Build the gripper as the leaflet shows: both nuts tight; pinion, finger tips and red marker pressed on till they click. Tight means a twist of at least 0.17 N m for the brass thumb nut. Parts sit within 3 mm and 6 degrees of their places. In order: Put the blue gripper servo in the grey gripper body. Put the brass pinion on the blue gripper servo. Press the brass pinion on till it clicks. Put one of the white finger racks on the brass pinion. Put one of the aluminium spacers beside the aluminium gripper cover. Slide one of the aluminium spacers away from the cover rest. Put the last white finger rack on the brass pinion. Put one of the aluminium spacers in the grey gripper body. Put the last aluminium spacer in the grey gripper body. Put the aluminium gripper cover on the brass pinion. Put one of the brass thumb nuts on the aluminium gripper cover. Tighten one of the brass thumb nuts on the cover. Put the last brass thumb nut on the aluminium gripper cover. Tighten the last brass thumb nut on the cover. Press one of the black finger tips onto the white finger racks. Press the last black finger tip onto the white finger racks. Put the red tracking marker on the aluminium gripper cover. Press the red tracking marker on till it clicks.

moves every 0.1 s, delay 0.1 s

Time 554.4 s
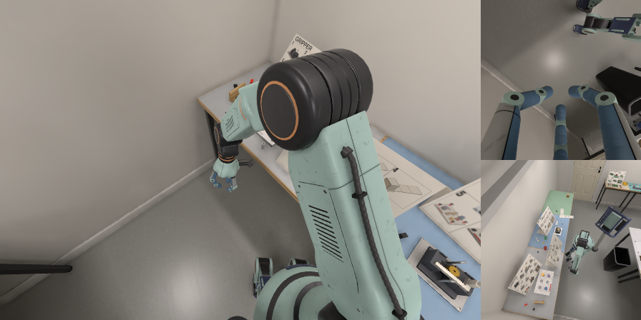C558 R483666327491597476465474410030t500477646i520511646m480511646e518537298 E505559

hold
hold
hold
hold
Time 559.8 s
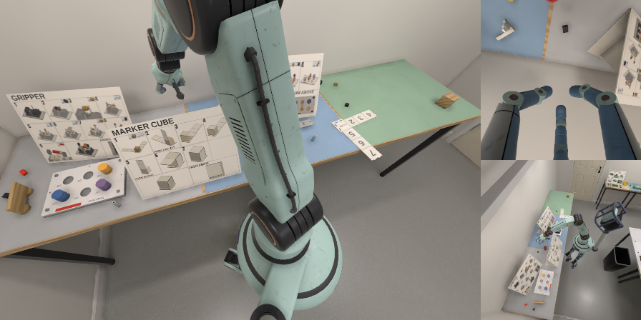C557 R429605411464579551407465488032t500476646i521512646m479512646e492513316 E437557

R535538535490518501500
R533538532486517498500
R529535527481514494500
R525532522478511492500
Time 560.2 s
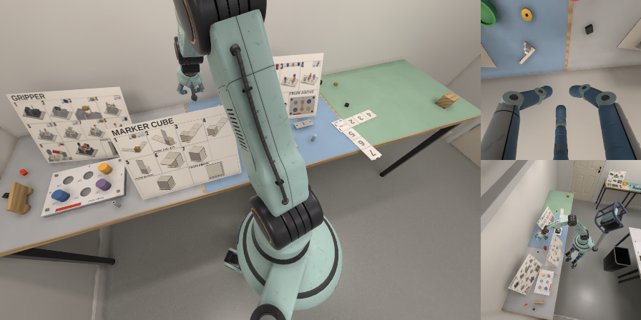C557 R445622427476586546409464519032t500476646i521512646m479512646e489522331 E437557

R523531519477511491500
R522533517477510491500
R521537516479510492500
R520541514483510493500
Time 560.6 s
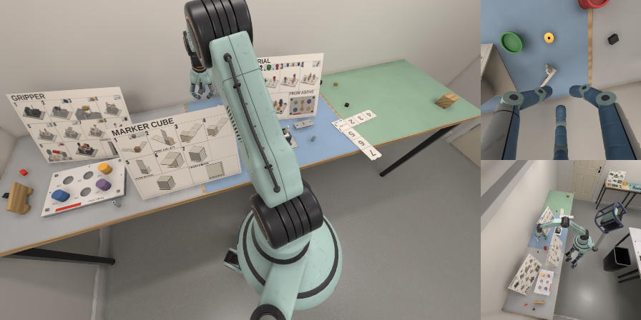C557 R456636435493598517411486543032t500476646i521512646m479512646e487539350 E437557

R513537509490507496500
R505528503
R501515500500501500500
hold
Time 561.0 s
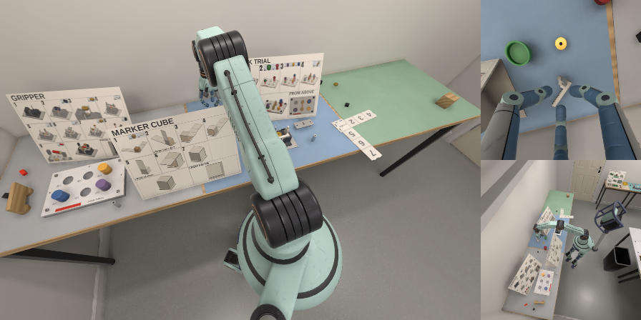C557 R462651438500600500415500553032t500476646i521512646m479512646e487557361 E437557

hold
hold
R500500500
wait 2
R499508502
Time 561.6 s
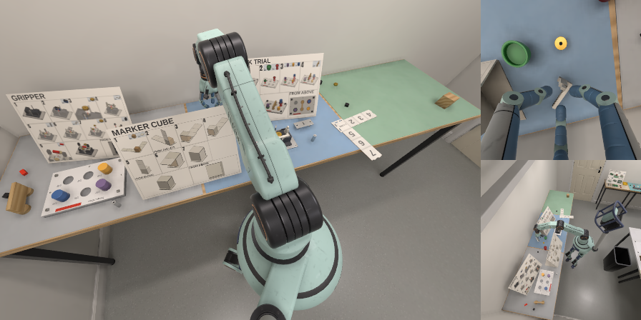C557 R462652438500600500415500553032t500476646i521512646m479512646e487557362 E437557

R498516503
R498517502
R499513501
R500513500
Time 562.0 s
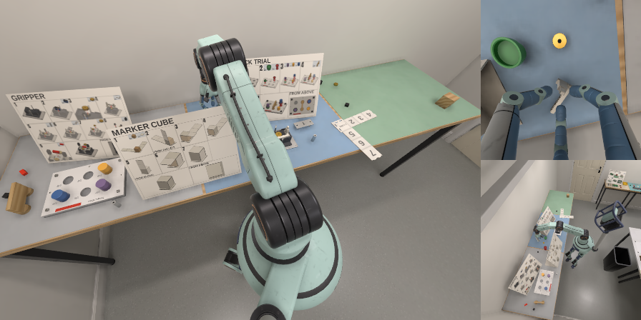C557 R461658439500600500415500553032t500476646i521512646m479512646e487561363 E437557

R500515500
R500516500
R500515500
R500510500
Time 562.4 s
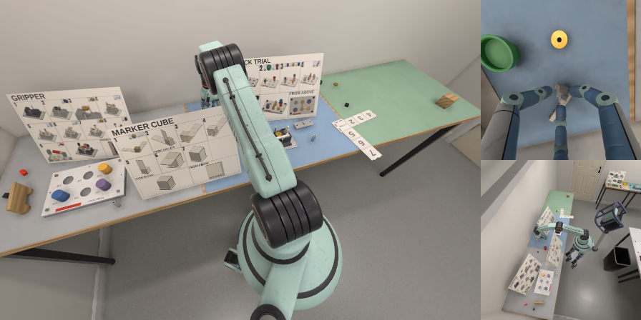C557 R461664439500600500415500553032t500476646i521512646m479512646e486564365 E437557

hold
hold
hold
Rt500511500i490494500m509494500
Rt500502500i496498499m504498499
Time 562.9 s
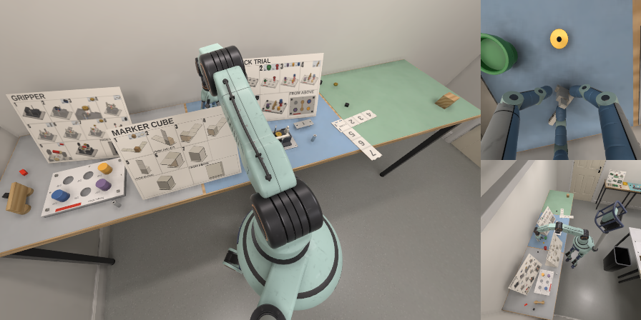C557 R461666439500600500415500553031t500476646i521512646m479512646e486566365 E437557

Rt500502500i497498500m503498500
Rt500504500i496497500m504498500
Rt500504500i497498500
Rt500504500i496498500
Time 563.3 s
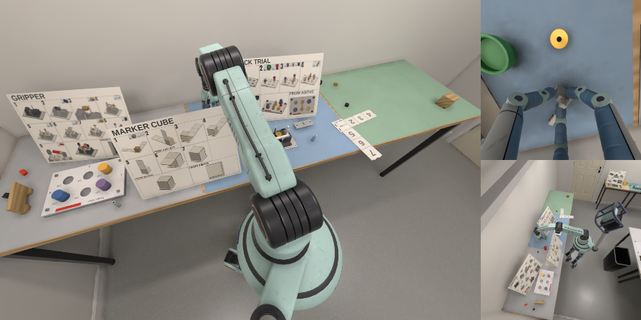C557 R461666439500600500415500553018t500483646i515508647m485509647e486566365 E437557

Ri497499499m503498499
Rt500505498i493496497m506496497
Rt500506497i492495495m508495495
Ri492496496
Rt500505498m508496496
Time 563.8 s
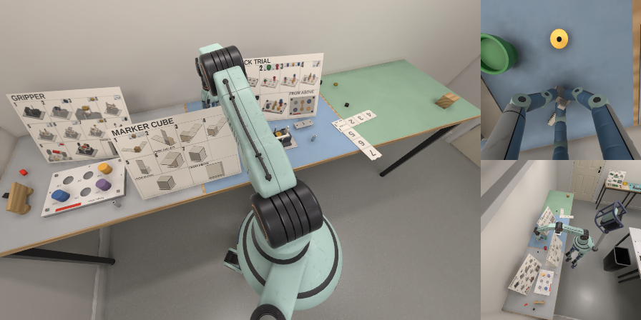C557 R461666439500600500415500553010t500486646i511506646m488506646e486566365 E437557

hold
hold
R500486499
R501471499503501501500
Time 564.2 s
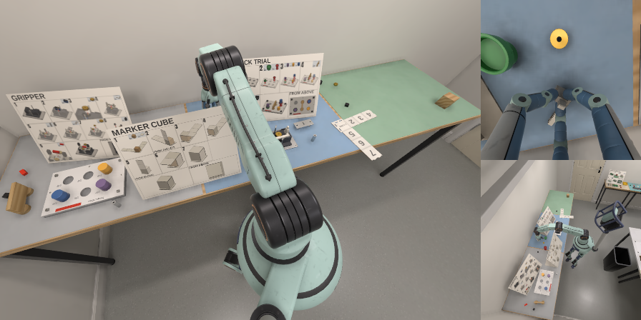C557 R461666439500600500415500553010t500486646i511506646m488506646e486566365 E437557

R505458497510504504500
R509451493517505507500
R512451490521505509500
R514454490523505510500
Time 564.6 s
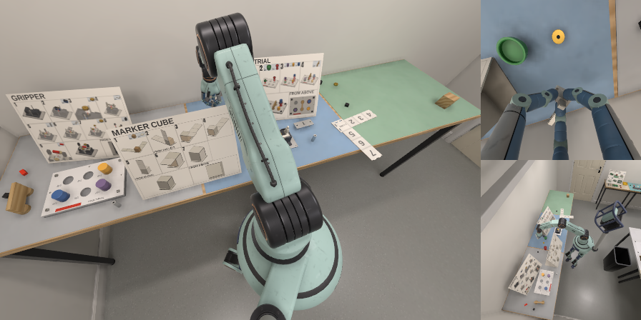C557 R463647438493598519419483556010t500486646i511506646m488506646e489547356 E437557

R516455488523506510500
R520453486522507510500
R525450484517509508500
R529449482510509505500
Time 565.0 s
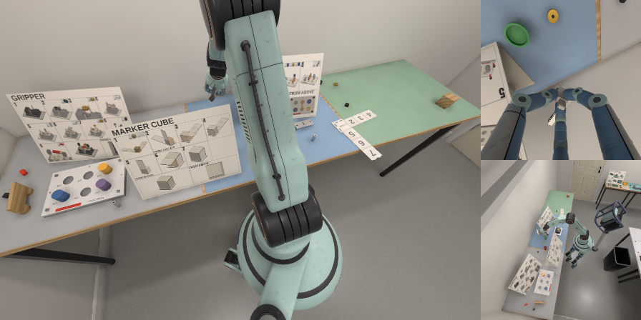C557 R471626433482584551429453553010t500486646i511506646m488506646e496523337 E437557

R533450480506509504500
R537454477504510504500
R542461474503510504500
R545470472501510502500m508497497
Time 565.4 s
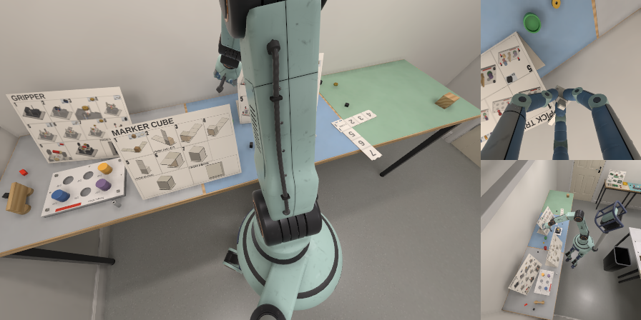C557 R486605424485577562441443557010t500486646i511506646m488506646e504510316 E437557

R543483474492509499500
R542494476482509497500
R545508475478510496500
R548520474478510496500
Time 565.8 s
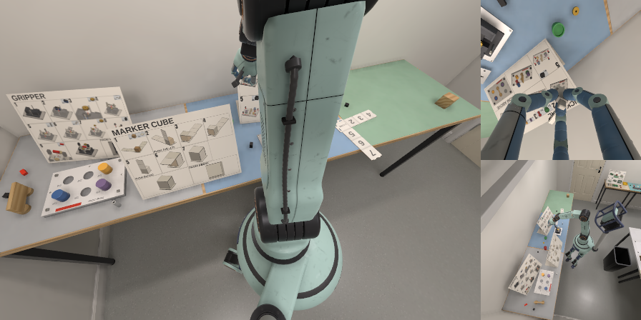C557 R504599412493586551449453572010t500487646i511506646m489506646e508505303 E437557

R546532474479510498500
R543541476480510498500
R538548479480509499500
R533552481480509499500
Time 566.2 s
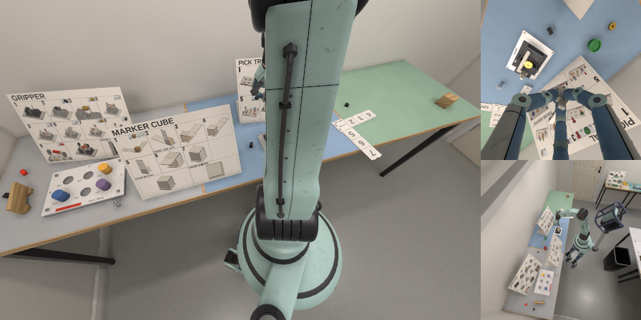C557 R523614400501597525459477588010t500487646i511506646m489506646e511506310 E437557

R527553485482508500500
R520551489485506500500
R512543493490503500500
R505531496496501500500
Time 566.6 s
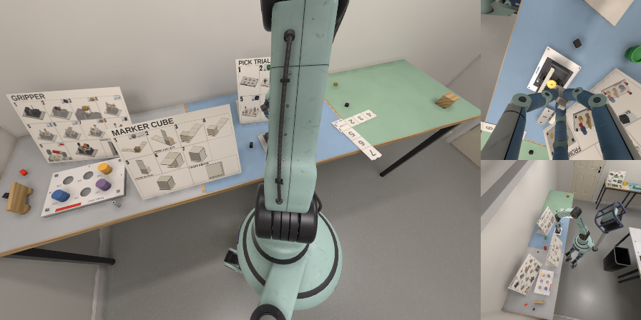C557 R534636393501600501469500595010t500487646i511506646m489506646e516514329 E437557

R501515498
R500505499
hold
hold
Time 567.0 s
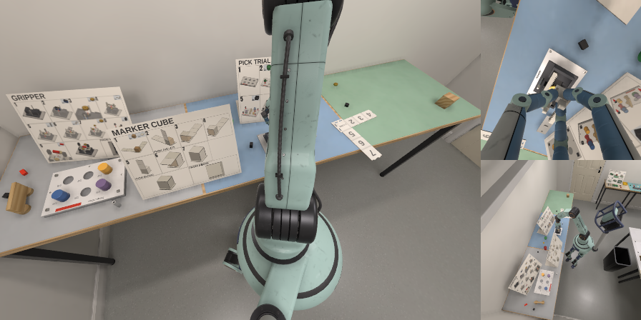C557 R535642393501600499469501595010t500487646i511506646m489506646e517518335 E437557

hold
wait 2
R498501498502502499500
R497502496504502498500
R497502497503501498500
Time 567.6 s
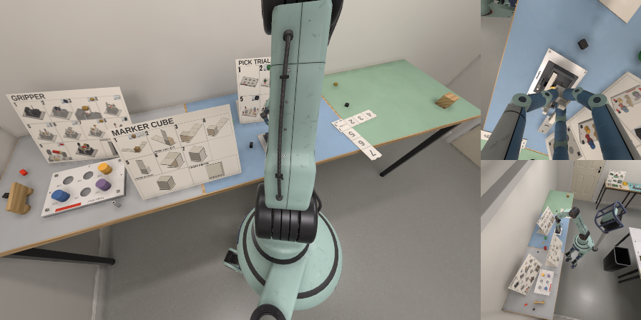C557 R534642392502600501471500596010t500487646i511506646m489506646e517517334 E437557

R499503499
R500511500
R501519500
R500522500
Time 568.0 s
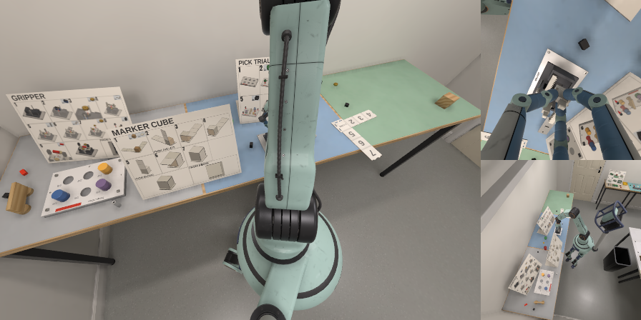C557 R534646392503600503471498596010t500487646i511506646m489506646e516517335 E437557

R500521500i492497497m509497495
R500514500
R500508500
R500507499
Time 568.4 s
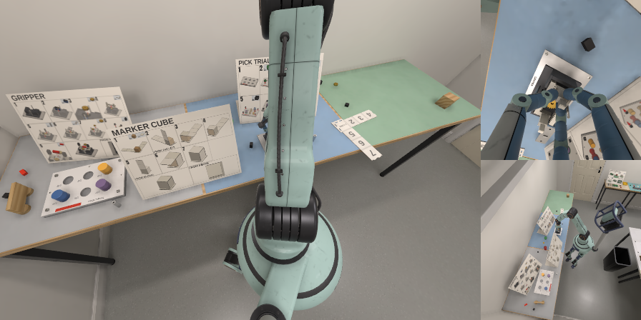C557 R534653392503600503471498596010t500487646i512506646m489507646e517521340 E437557

R500507499
R500505500
hold
hold
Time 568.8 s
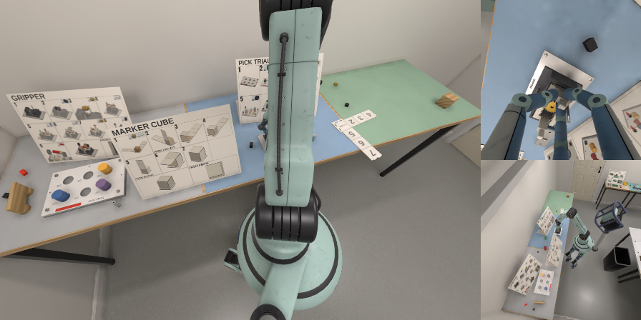C557 R534656392503600503471498596010t500487646i511506646m489507646e517523342 E437557

Rt500502499i496499498m504498498
Rt500499500i499500500m501500500
Rt500498500i502501500m498501500
Rt500496500i504502500m497502500
Rt500494500i506504500m495503500
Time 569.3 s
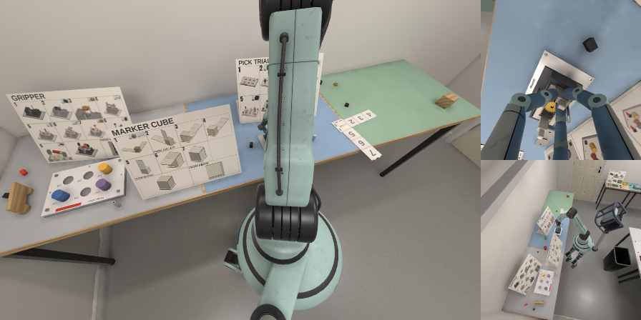C557 R534656392503600503471498596012t500485646i512507647m488507646e517523342 E437557

Rm495503500
hold
hold
Rt500499501
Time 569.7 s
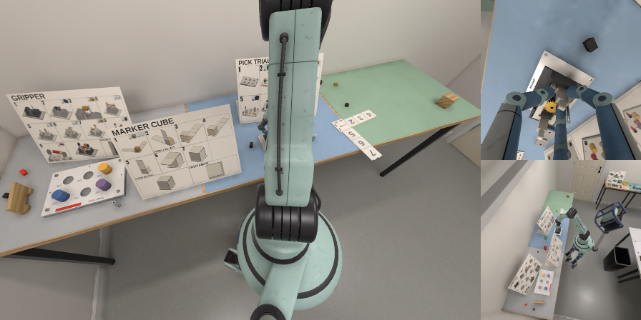C557 R534656392503600503471498596025t500480646i518510647m482510646e517523342 E437557

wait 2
R500488500t500498500i502501500m498501500
R499476499
R496468495501498500500
R490467490503496499500
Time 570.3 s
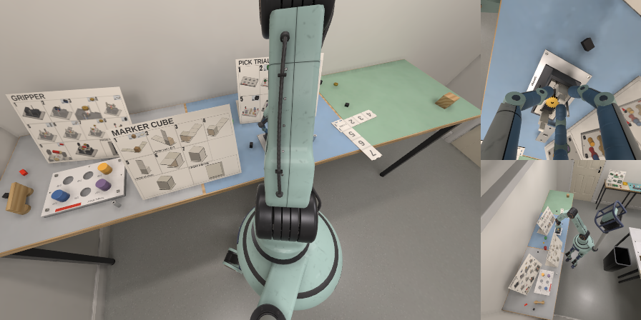C557 R534651392503600503471498596029t500477647i519511647m481511646e517520338 E437557

R479468479507493499500
R467472467510490499500
R461477461505487500500
R457482461497486500500
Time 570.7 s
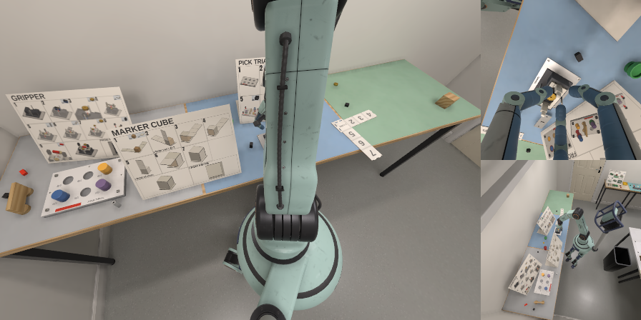C557 R525637383504599513461489592030t500477647i520511647m480511646e511510319 E437557

R455487463491485500500
R453489463489483499500
R452491464491482499500
R451494465495482500500
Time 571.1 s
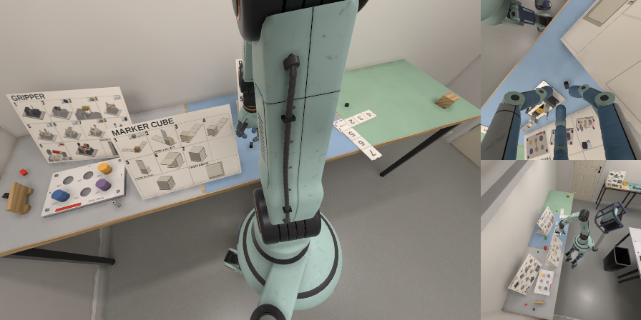C557 R505631366503600506441497581030t500477647i520511647m480511646e507505303 E437557

R450496466498481501500
R449496466500481502500
R447498467504480505500
R446499469508479508500
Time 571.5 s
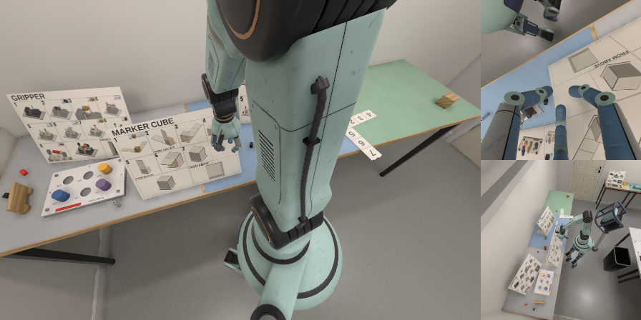C557 R484629351503600504421499562030t500477647i520511647m480511646e507504294 E437557

R447500470510479511500
R447501471510479513500
R446503473509478512500
R444504475508478511500
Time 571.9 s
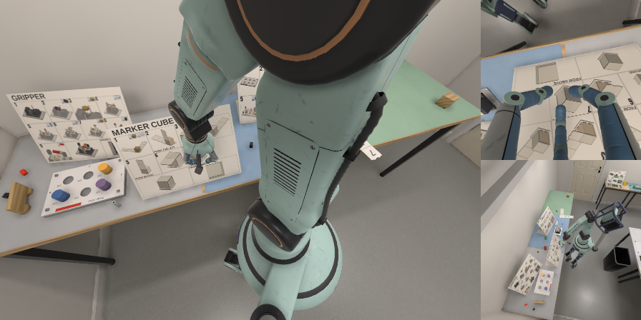C557 R461628339486597517408481533030t500477647i520511647m480511646e511503288 E437557

R443505476505479508500
R442506476503480505500
R441507478502480503500
R441509479502481502500
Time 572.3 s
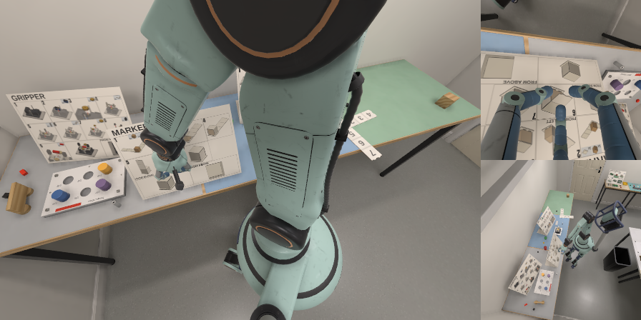C557 R436630329470593519405469501030t500477647i520511647m480511646e504504292 E437557

R440510481502481501500
R440512482502482500500
R441514483500483495500
R440516484498484489500
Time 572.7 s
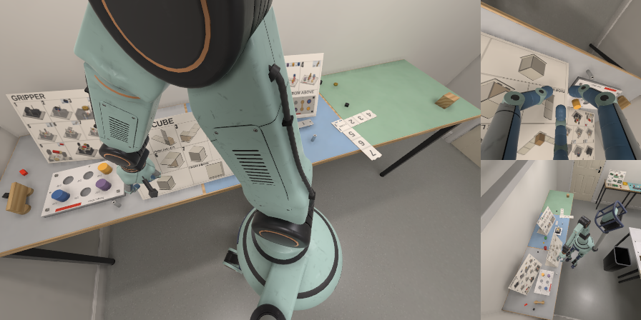C557 R411634321465593514408469474030t500477647i520511647m480511646e487509296 E437557

R440520487496486483500
R443524488496487480500
R451530490496488482500
R461534493497490486500
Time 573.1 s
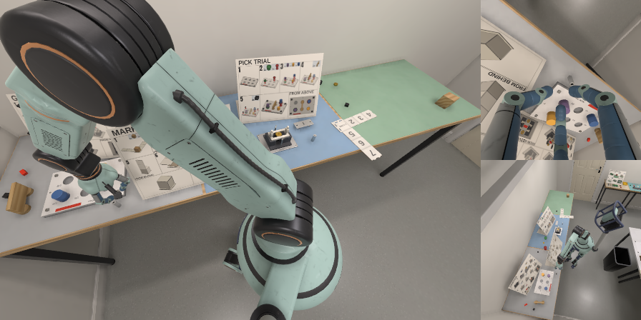C557 R387642315487599504411490456030t500477647i520511647m480511646e461525299 E437557

R478532497498494492500
R492526499
R499514500500499501500
R500504500
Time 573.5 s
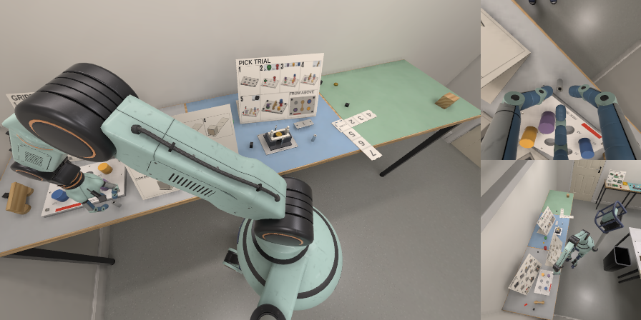C557 R377655312501600500415501447030t500477647i520511647m480511646e446543300 E437557

hold
hold
hold
R499508502
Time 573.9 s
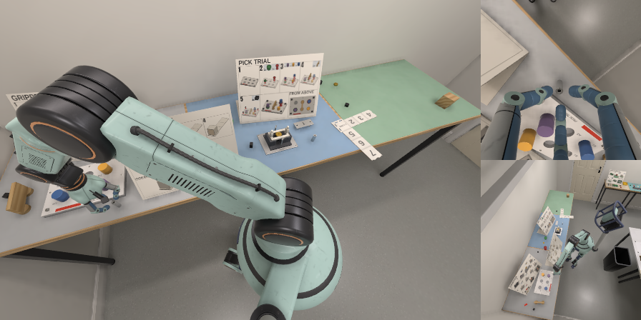C557 R376656312500600500415500447030t500477647i520511647m480511646e445543300 E437557

R499515504
R499518503
R499515501
R500510500
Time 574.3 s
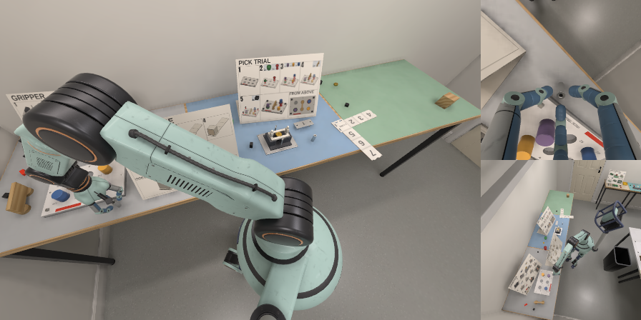C557 R376662313500600500415500447030t500477647i520511647m480511646e443546301 E437557

hold
hold
hold
Rt500511500i490495500m510495500
Rt500503499i496498499m503498499
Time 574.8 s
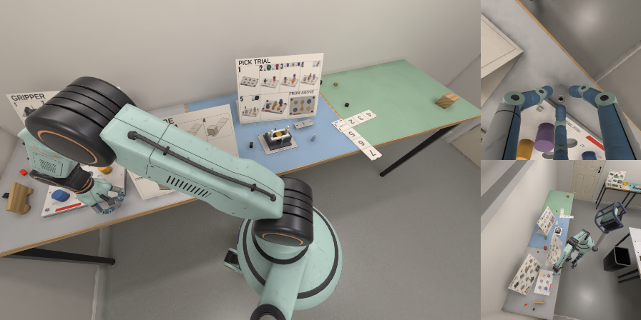C557 R376664313500600500415500447030t500477647i520511647m480511646e442547301 E437557

Rt500504500i496498500m503499500
Rt500505500i495497500m504498500
Rt500504500i496498500m503498501
Rt500504500i496498500m504498500
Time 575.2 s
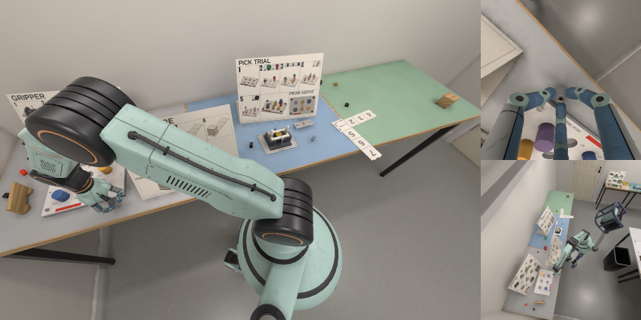C557 R376664313500600500415500447018t500484647i514508647m485509646e442547301 E437557

Rt500501499i498499499m501499499
Rt500505498i494496497m505497497
Rt500505497i493496495m506496496
Rt500506498i493496496
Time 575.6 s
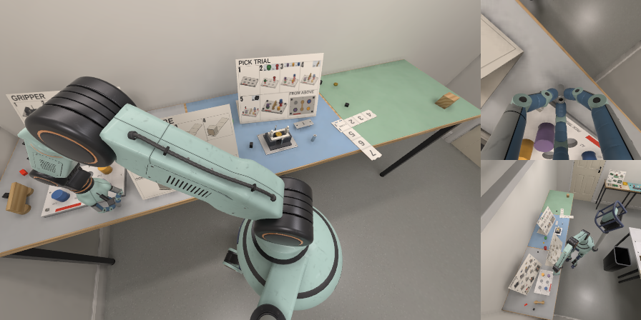C557 R376664313500600500415500447012t500486646i512507647m487507646e442547301 E437557

Rt500505498
hold
hold
R501486501500501501500
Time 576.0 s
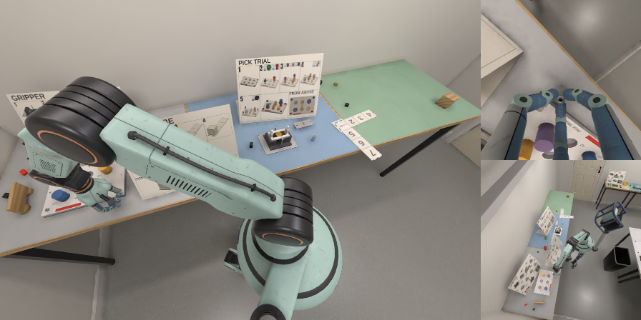C557 R376664313500600500415500447011t500487646i511506646m487507646e442547301 E437557

R504471502501503503500
R513458507502506509500
R523454512503509516500
R532454516504510522500
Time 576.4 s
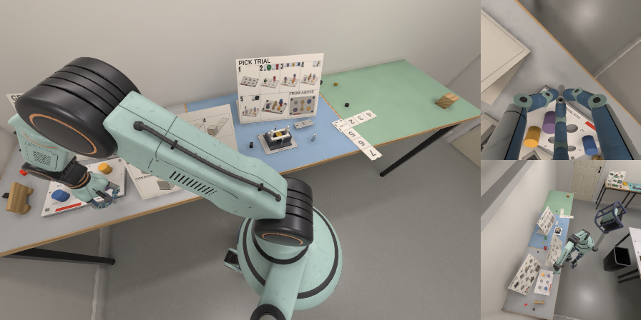C557 R378653315493600502413495451011t500487646i511506646m488507646e450537301 E437557

R538460519505511523500
R544464522504513519500
R548468524502514514500
R551471525501515509500
